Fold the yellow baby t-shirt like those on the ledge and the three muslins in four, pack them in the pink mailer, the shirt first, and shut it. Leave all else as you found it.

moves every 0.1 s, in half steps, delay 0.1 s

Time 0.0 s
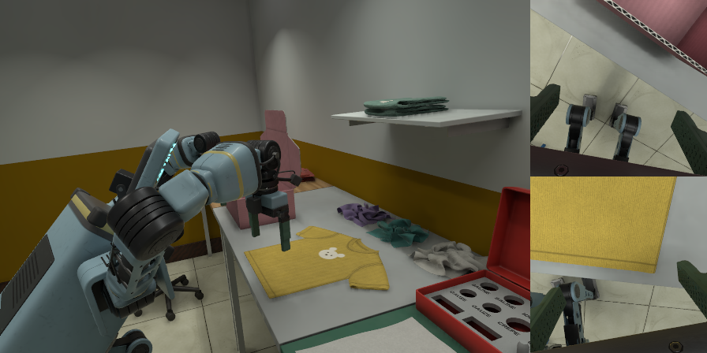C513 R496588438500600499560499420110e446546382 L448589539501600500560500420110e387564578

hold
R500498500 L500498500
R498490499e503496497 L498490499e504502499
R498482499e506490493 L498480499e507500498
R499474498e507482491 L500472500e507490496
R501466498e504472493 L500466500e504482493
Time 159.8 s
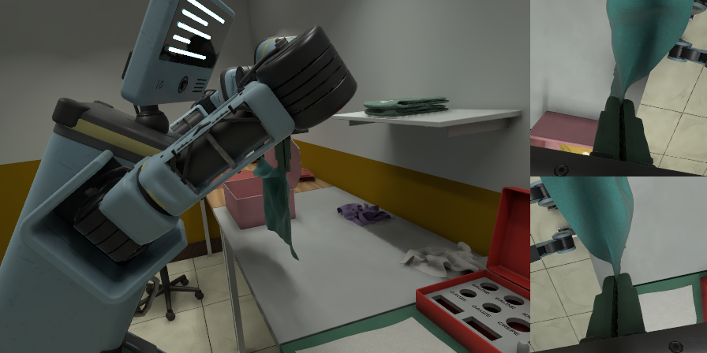C513 R508543433500600500596500528002e514495356 L494542481500600500404500471002e455505546

hold
hold
hold
hold
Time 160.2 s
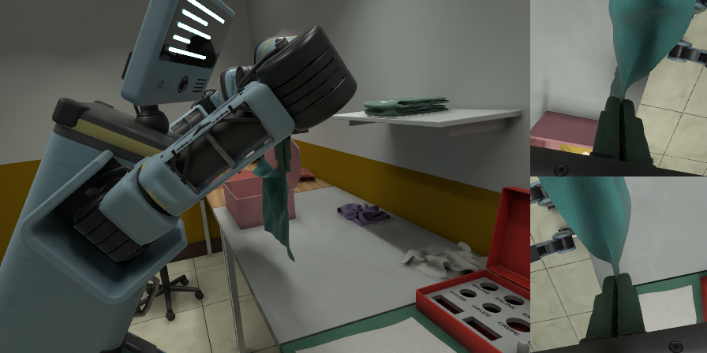C513 R508543433500600500596500528002e514495356 L494542481500600500404500471002e455505546

hold
hold
hold
hold
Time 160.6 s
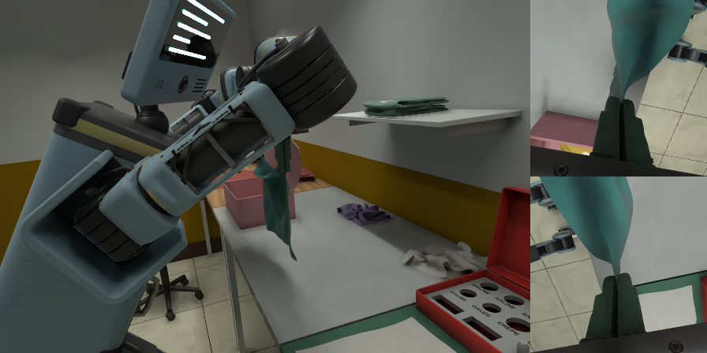C513 R508543433500600500596500528002e514495356 L494542481500600500404500471002e455505546

hold
hold
hold
hold
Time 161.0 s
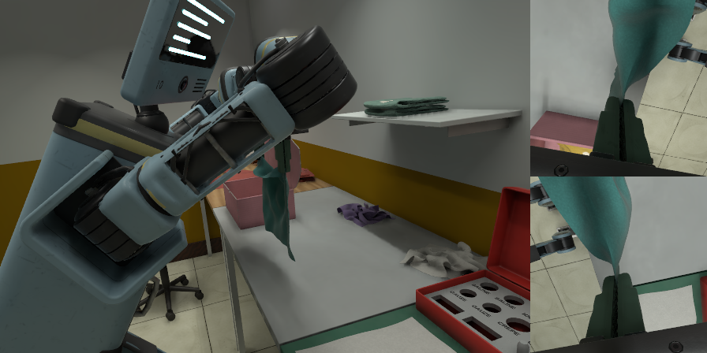C513 R508543433500600500596500528002e514495356 L494542481500600500404500471002e455505546

R494506498499498502500 L492506500
R485514494499498504500e499500496 L484514498499500502500
R480522490499500504500 L478522496499502504500
R476524489499500504500 L474526497500500506500
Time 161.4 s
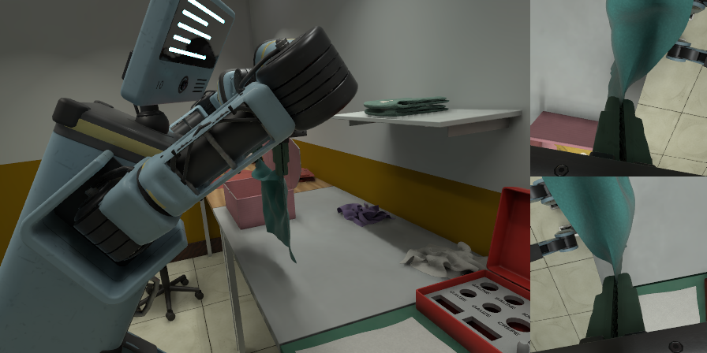C513 R506545433498600500596502529002e514495356 L492544481499600499404499471002e454505547

R470528488498500506500 L468528495500500506500e493506509
R468530487498500506500 L466530495498500506500e491506510
R469532485496500505500 L466532495498500506500
R468532487498500506500 L466532495498500508500
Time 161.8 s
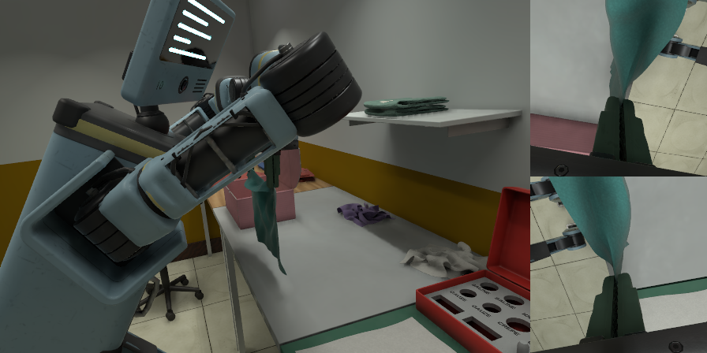C513 R500551430495600499596505529002e515497354 L485551480495600499404495471002e453507549

R470530488498500506500 L468530495
R474526489498500506500 L472526494498500506500
R478522490498500506500 L476522495
R484518491e501502498 L482518497499500504500
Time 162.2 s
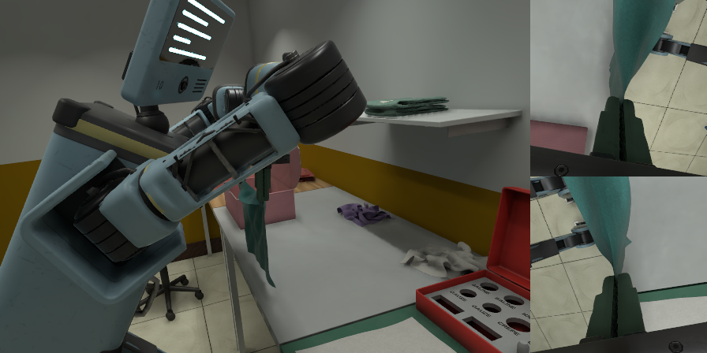C513 R494557427491600497595509529002e516500353 L478557478491600498405490471002e453510550

R495516496 L496516501
R506516502 L506518502498500499500
R517520505501500498500 L515520504499500498500
R523522508501500496500 L521522506501500496500
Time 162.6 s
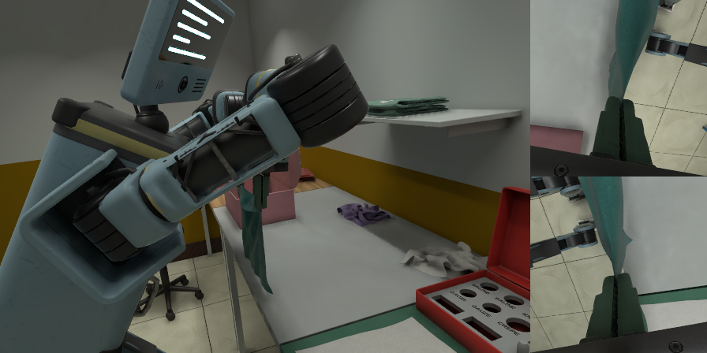C513 R493561427490599497595510529002e516501353 L478561478490599497405490471002e453512551

R525526509501500496500 L527524508501500496500
R531528509501500496500 L531526509502500494500
R540528511502500494500 L539528511502500494500e507510498
R548530515502500492500 L546530513502500492500e507510498
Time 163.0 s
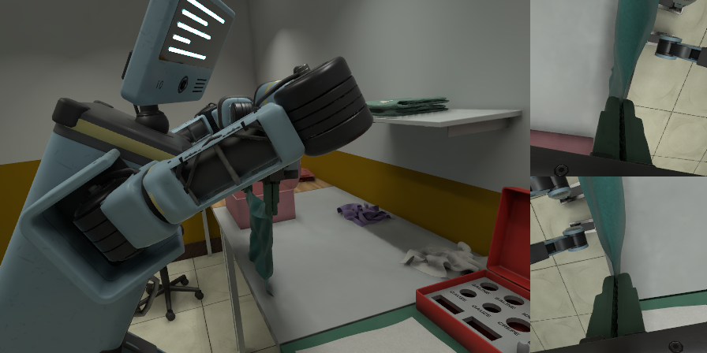C513 R499566429493600498595507529002e518504354 L484566480493600498405493471002e454516552

R553532517503500490500e506512508 L556530516503500490500e509514496
R557532518503500490500e506514508 L559532519503500490500e513518497
R560536517e509520511 L560536517e516522494
R562542517e513528514 L560542517e517524492
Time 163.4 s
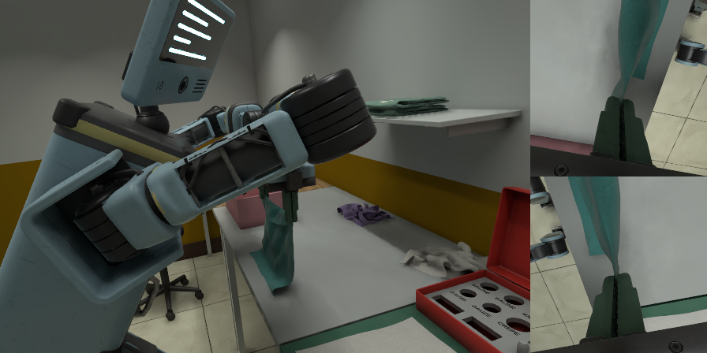C513 R511573432499600500596501529002e520507356 L496573484499600500404499471002e456519551

R560548517e513530514 L560548517
R559550519 L560550517
R557550518502500499500 L558550516
R555552517 L555550517
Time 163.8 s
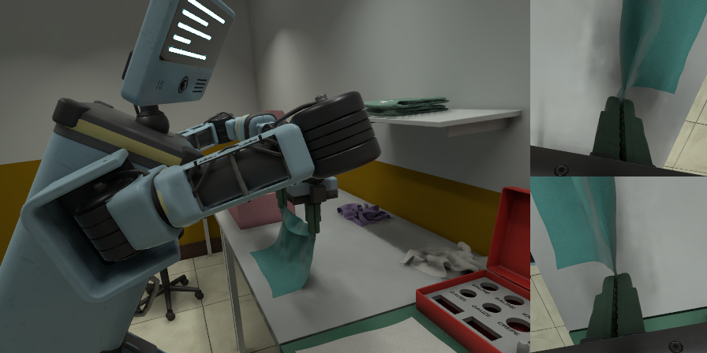C513 R524584436499600499596501529002e523514360 L508584488499600500404499471002e460524549

R554548515 L554548515
R551544516 L550546514
R548540515e505520526 L548540513
R546538513e504520524 L546536513e517516484
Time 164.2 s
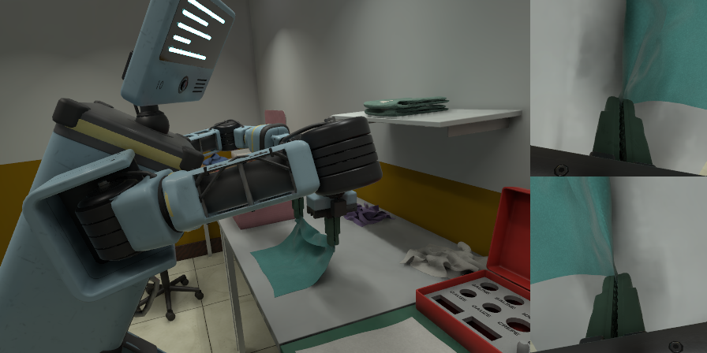C513 R535594439499600500596501529002e525522364 L520594491499600500404499471002e465531546

R542532512 L542532512e517510482
R539530511 L539528511
R534526512 L535526510
R533524509 L531524509
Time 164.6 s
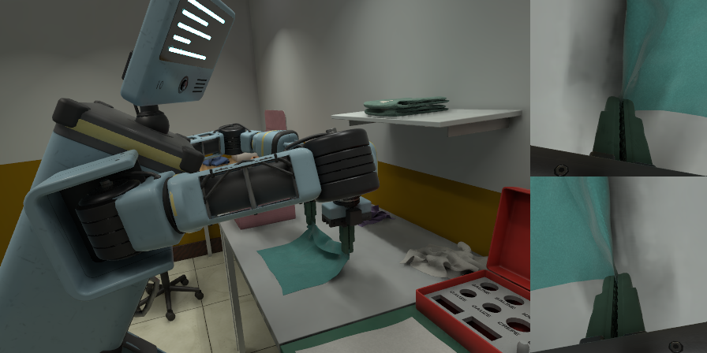C513 R544601442499600500596501529002e526527369 L529601494499600500404500471002e469534542

R528520510 L527520508
R525518507 L525518507
R519514505 L521514506
R515512504 L517512505
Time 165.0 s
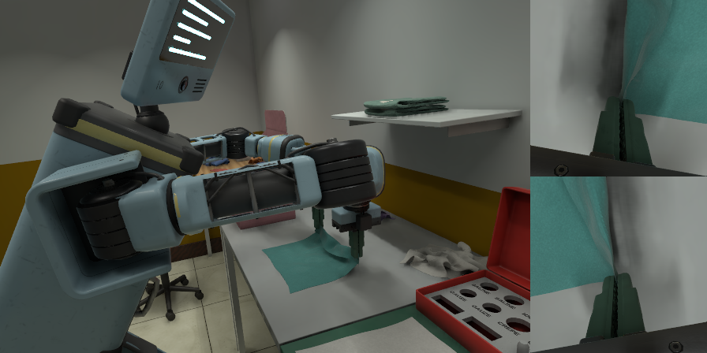C513 R550605444499600500596501529002e526531373 L534605496499600500404500471002e471537539

R510506503
hold
R500500500 L500500500
hold
R500500500500502500500 L500500500
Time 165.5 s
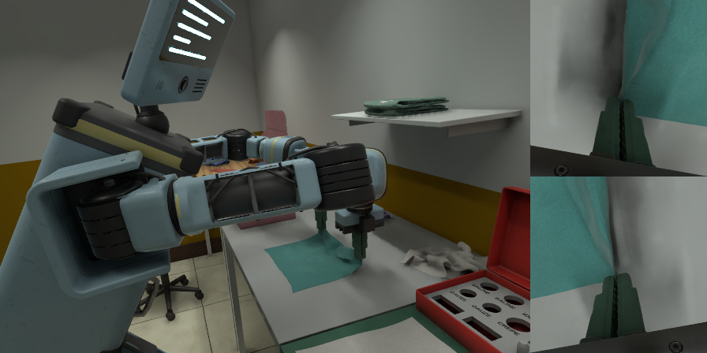C513 R552606444500600500596500529002e526532374 L536606496500600501404500471002e472538538

hold
R496490499 L496490499
R490482497 L490482499
R485474496 L484474498
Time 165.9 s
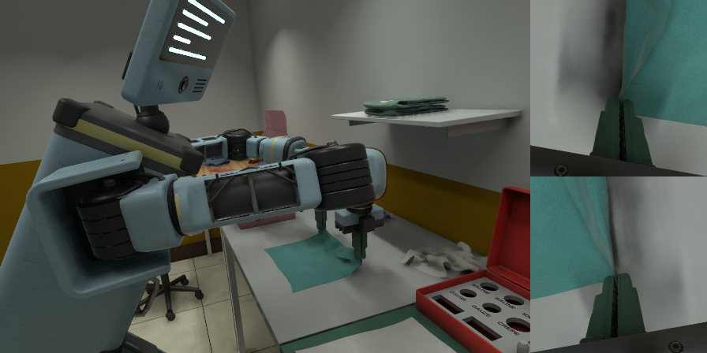C513 R551606444500600500596500529002e526532374 L536606496500600501404500471002e472538538

R481474495 L480474497
R475474493e498474485 L474476495
R469480491 L469480493e485482517
R461484489 L461484491
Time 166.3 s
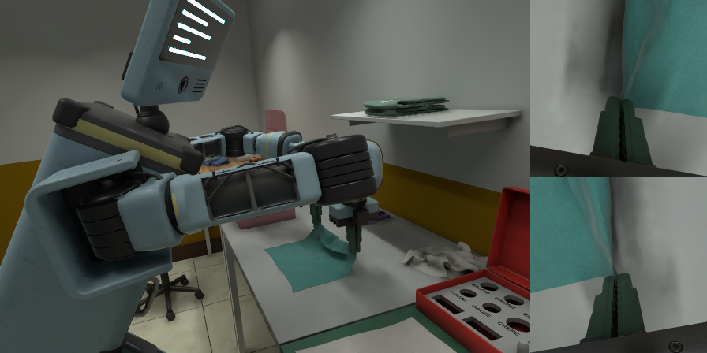C513 R547600443500600500596500529002e526528371 L532600495500600500404500471002e470535541

R454490487 L454490487
R446494485 L446494485
R445496483 L445496483
R445502483 L446502485
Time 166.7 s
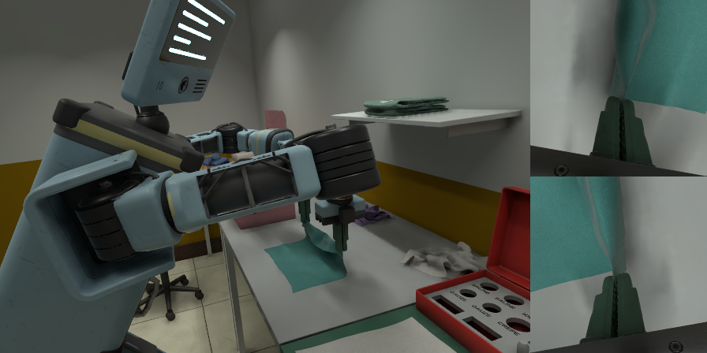C513 R538598440500600500596500528002e525525366 L522598493500600500404500471002e466533545

R450510484e497492487 L450510486e486498513
R454518487 L454518487
R458524488 L458524486
R465528490 L463528490
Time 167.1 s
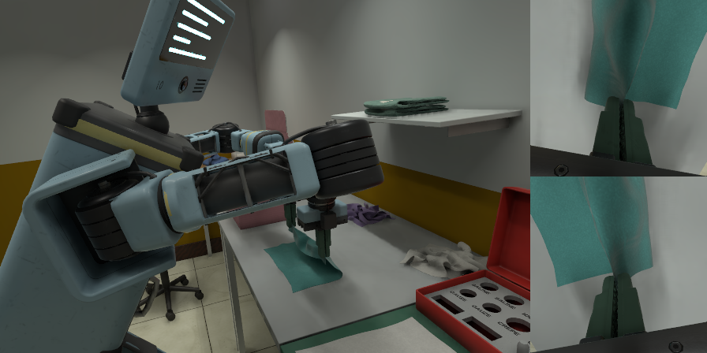C513 R527600437500600500596500528002e525523362 L511600489500600500404500471002e462533548

R473526492 L473526492
R479526494 L479526494
R483524495 L483524495
R487522496 L488520497
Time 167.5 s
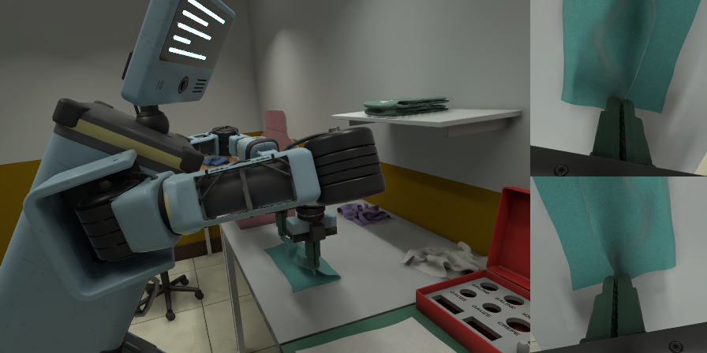C513 R520605435500600500596500528002e525526362 L504605487500600500404500471002e461536550

R492518498 L492516498
R496510499 L496510499
L498504499
hold
